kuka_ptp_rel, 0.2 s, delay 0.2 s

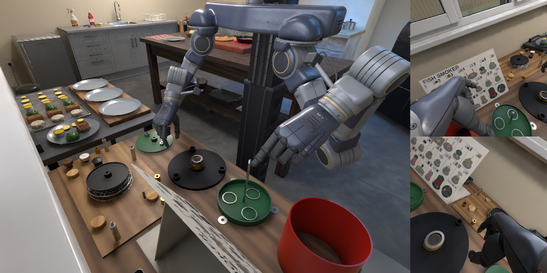R joints 46 29 -83 125 17 -89 37, 389 -46 121, -3 13 -99, 96 29 1, 29, tips 15 16 124, 15 78 126, 6 44 74, -10 40 66, -21 39 59. L joints 74 50 -26 109 78 -115 7, 371 352 282, -5 -37 -93, -99 13 0, 72, tips 15 12 123, 15 -106 124, 6 -44 75, -10 -40 66, -21 -39 60. Torso joints 589. Base. Camera 741 526 582, -56 -61 -56, -74 67 0

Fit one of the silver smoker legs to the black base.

R: PTP_REL {A1 4.79, A2 2.67, A3 6.57, A4 -4.30, A5 10.55, A6 2.00, A7 -6.00}
R: GRIP(21.5)
R: SET_thumb({thumb_x -0.2, thumb_y 4.3, thumb_z -0.6})
R: SET_index({index_x 0.0, index_y -4.6, index_z -0.4})
L: PTP_REL {A1 -0.02, A2 0.09, A3 0.05, A4 0.01, A5 0.08, A6 -0.04, A7 0.09}
L: GRIP(71.8)
